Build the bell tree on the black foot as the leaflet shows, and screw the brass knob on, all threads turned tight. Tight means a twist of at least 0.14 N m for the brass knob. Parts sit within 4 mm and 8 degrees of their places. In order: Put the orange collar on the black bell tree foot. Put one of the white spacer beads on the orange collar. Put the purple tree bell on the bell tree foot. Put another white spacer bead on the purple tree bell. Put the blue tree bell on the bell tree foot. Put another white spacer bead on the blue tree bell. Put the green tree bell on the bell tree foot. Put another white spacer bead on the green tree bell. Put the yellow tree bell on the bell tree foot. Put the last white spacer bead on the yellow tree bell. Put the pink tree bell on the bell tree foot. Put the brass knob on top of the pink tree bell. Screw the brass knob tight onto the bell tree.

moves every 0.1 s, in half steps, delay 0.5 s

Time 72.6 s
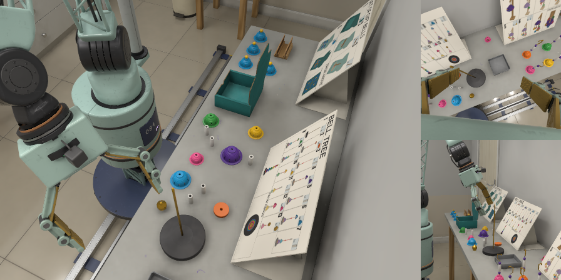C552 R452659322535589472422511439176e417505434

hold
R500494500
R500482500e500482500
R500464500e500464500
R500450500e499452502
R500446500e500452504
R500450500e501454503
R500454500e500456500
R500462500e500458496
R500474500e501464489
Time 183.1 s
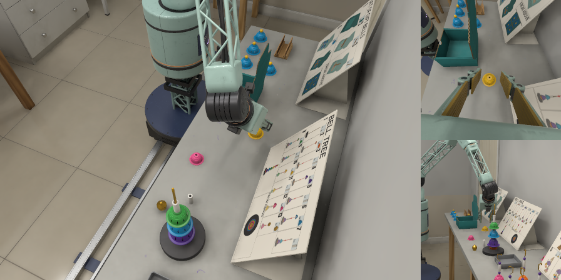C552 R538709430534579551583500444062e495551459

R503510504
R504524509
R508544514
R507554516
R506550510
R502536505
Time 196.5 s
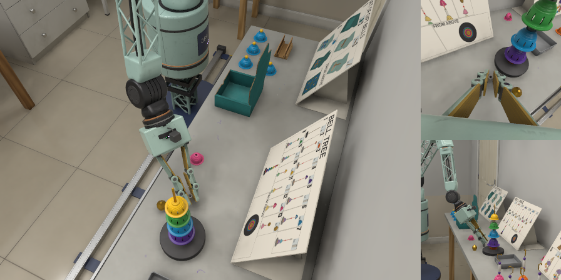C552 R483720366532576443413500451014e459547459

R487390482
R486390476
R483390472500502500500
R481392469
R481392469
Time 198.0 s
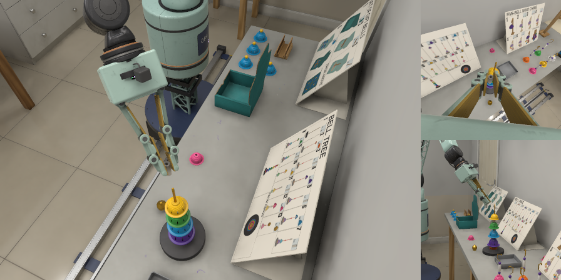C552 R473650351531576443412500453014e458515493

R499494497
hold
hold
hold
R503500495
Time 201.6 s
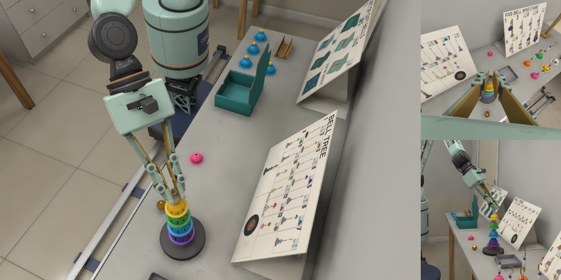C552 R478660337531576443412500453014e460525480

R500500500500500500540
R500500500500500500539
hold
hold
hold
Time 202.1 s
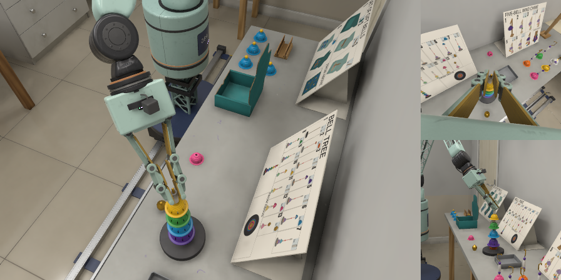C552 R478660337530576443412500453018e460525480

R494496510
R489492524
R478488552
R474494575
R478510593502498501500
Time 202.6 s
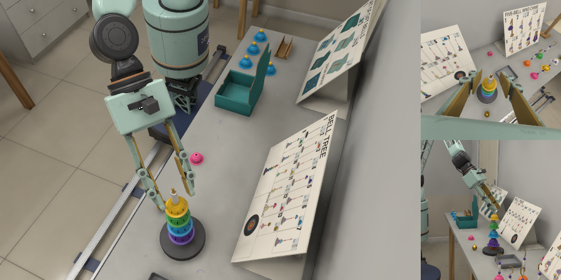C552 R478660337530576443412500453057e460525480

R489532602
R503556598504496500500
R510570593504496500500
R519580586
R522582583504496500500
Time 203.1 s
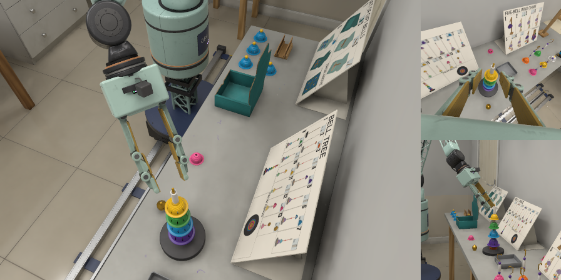C552 R473660354530575442412499453057e458517489

R524582584506494501500
R525582583
R525582583504496500500
R523582582504496500500
R522580579504496500500
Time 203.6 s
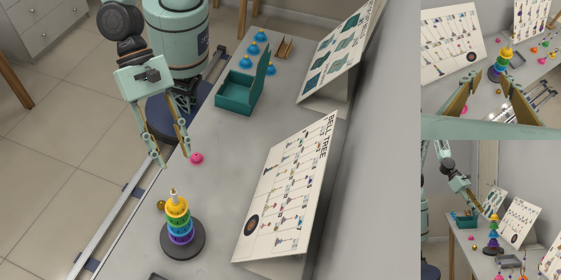C552 R476675375531576443412499452057e457516492

R523576574504496500500
R519566565504496500500
R515552552
R511538538
R509526525
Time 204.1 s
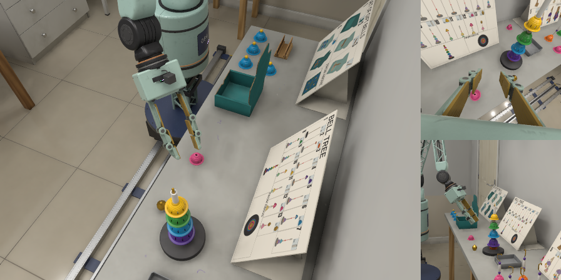C552 R481696395532577444414499449057e459521485

R505516516503498502500
R503510511
R502506505
R502504505
hold
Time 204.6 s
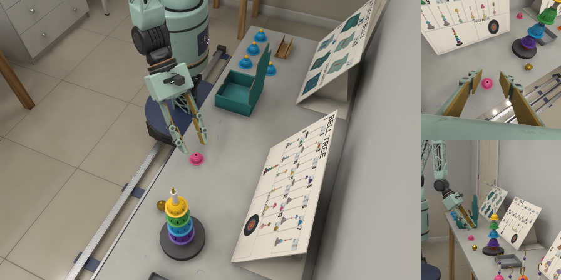C552 R485708407533577446415500448057e459527477

hold
hold
R502512497
R505526491
R507546488
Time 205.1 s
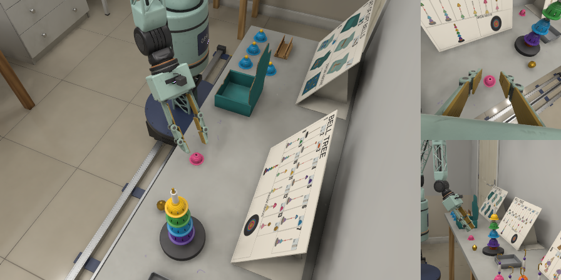C552 R485710409532578447415500448057e460528477

R507554488
R504550493
R502536497498500499500
R500518500
R500512500
hold
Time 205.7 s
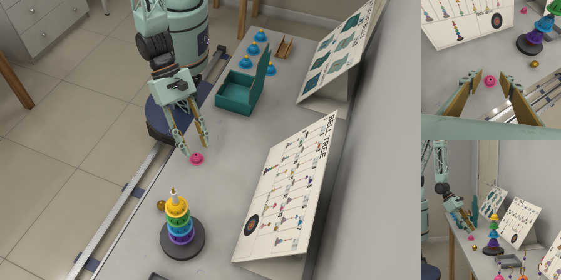C552 R486716408533579447415500447057e460535470

hold
hold
R500500500500500500466
R500500500
hold
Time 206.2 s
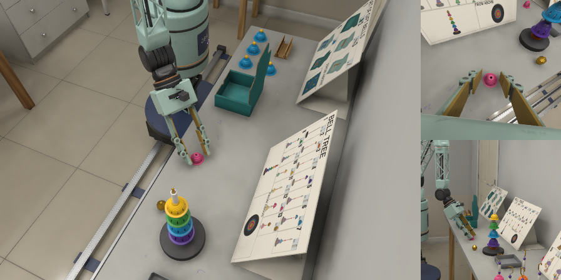C552 R487723407533578447415500447057e460540465

hold
hold
hold
R500494500
R500482500
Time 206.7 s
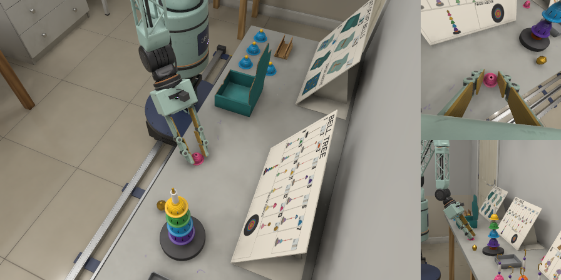C552 R487723407533578447415500447038e460540465

R499460497
R498436492
R495416481
R492406466
R488404452
R486406439500502500500
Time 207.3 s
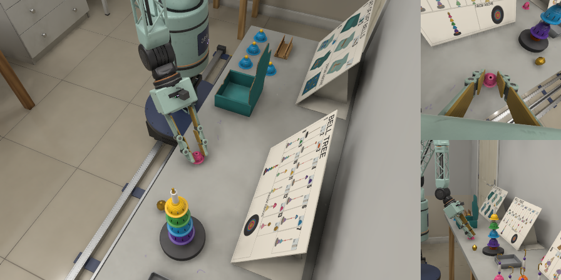C552 R487719406533578446415500448038e460537468

R482412433500504500500
R482418426498504499500
R481420423
R481420423497504501500
R481420423497504501500
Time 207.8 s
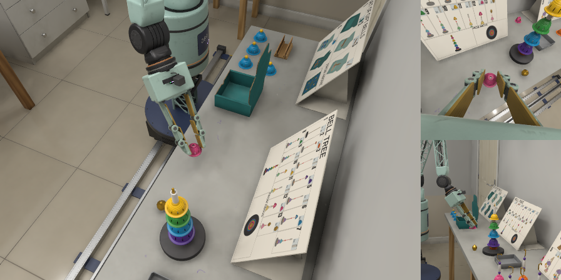C552 R484696397533578447415500448038e460520485

R481418423
R481418423497504498500
R483420424
R483422424
R482424426497504501500
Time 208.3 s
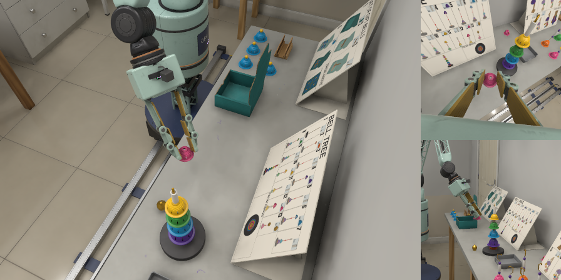C552 R479676378531579447413500450038e460514493

R484432434
R488444448
R493460459
R495470472
R496482482497502498500
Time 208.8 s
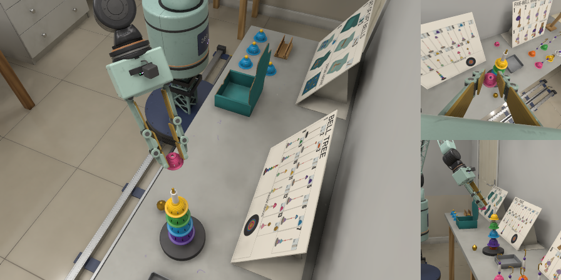C552 R474656359530579446413501451038e459514494

R497488489
R498494492
R498496495
hold
hold
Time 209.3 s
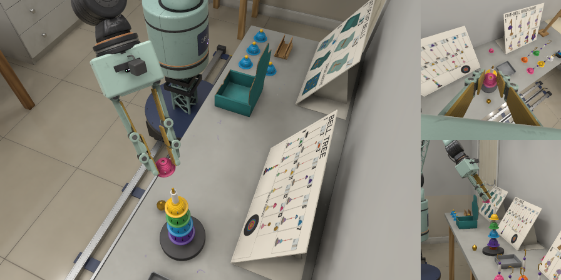C552 R472646350530578445412500453038e458514493

hold
R503500495
R508500486
R516502472
R521504462
R524510456
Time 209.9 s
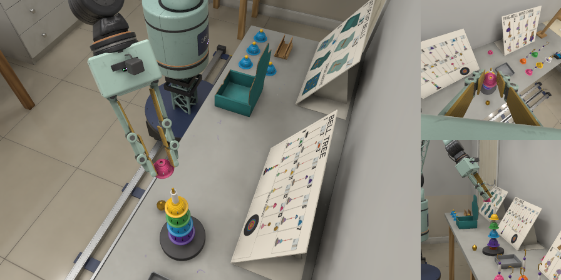C552 R472645348530578445412500453038e458514493

R523518458
R516526472
R507530488
R501524498
R499516502
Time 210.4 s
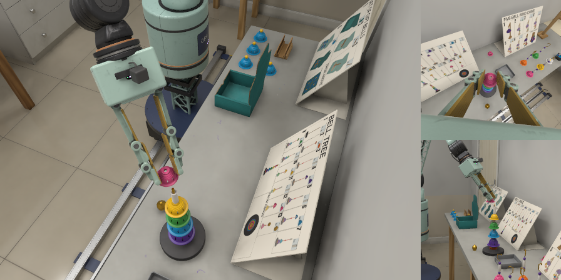C552 R475646341530579446412500453038e460518488

R499512502
R500510500
R500512500502500501500
R499510502
R500508500
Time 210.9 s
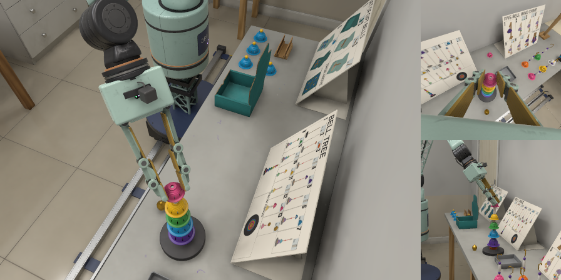C552 R477652337530578444412500453038e460522483

hold
R500500500
hold
hold
R500508500
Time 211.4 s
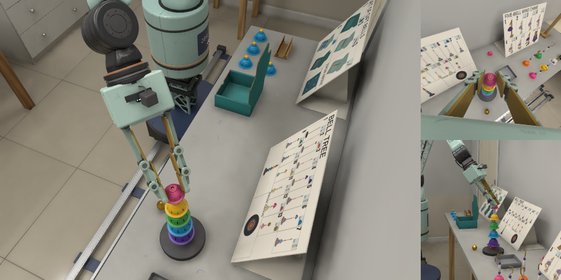C552 R477655338530578445412500453038e460523482

R500514500
R500514500
R500508500
hold
R500502500
hold
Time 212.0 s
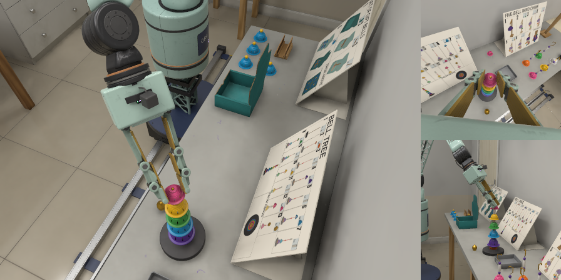C552 R477656338529578445412500453038e460524481

hold
R500500500500500500520
hold
hold
hold
hold
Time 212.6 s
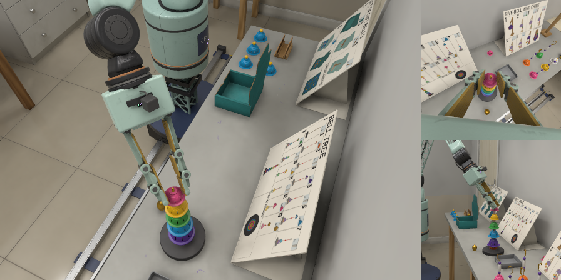C552 R477657338529578445412500453038e460524481

hold
R497498505
R491494516
R480488537499498502500
R465486563501492503500
R459498573504480509500
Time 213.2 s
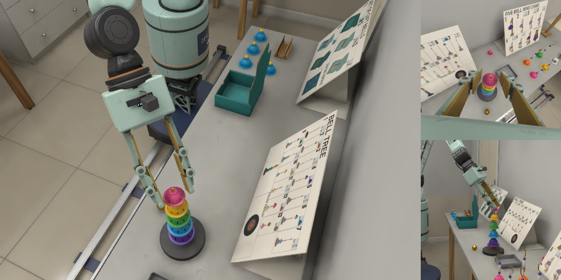C552 R477657338529578445412500453058e460524481

R461524565507466516500
R474552543511454522500
R482566524511450525500
R488570514511448525500
R491574509510448524500
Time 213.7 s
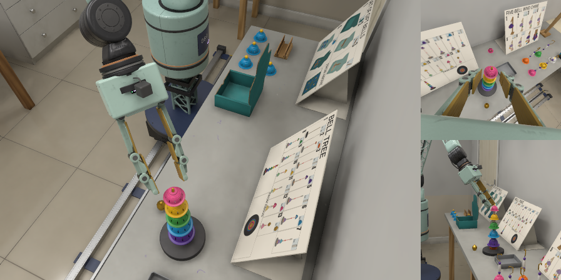C552 R471655349530579446415497448058e457518488

R488572509509448525500
R492570510509450525500
R492570510509452525500
R491572509509452525500
R491570509507450524500
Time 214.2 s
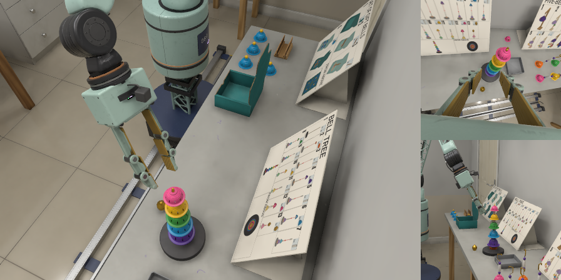C552 R467670356532588466446488417058e453526479

R491570509507450524500
R491570509507452524500
R492570510506452526500
R492564510507454524500
R493556508505460524500
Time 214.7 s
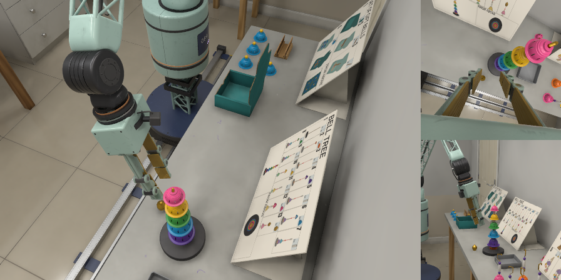C552 R464688358524596485491487401058e455539466

R495544504504468518500
R498532503502478513500
R496520503501486510500
R499514502501490507500
R501508503500494504500
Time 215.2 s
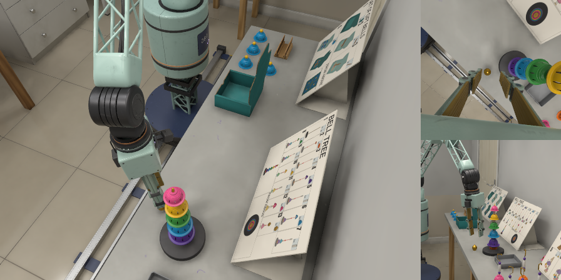C552 R462705360508600498533495406058e461550457

R499506502
R500504500501498503500
R500502500
R500500500500500500500
hold
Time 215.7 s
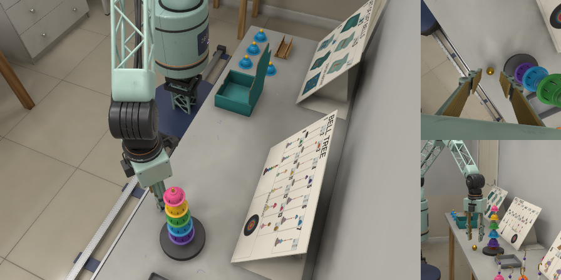C552 R461710361501600500546500411058e464553454

hold
R502512501500500500489
R502526501
R502546501
R500554500
